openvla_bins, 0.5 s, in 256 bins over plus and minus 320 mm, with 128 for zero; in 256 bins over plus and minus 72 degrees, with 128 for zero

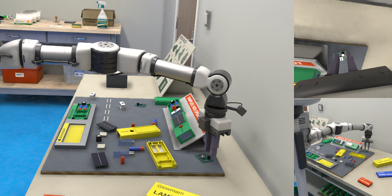R 201 164 1003, -5 94 34, 39 33 -86, 21. Base. Camera 1346, 5 -94 -33

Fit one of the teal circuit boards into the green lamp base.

127 132 129 128 128 128 49 128 128 128
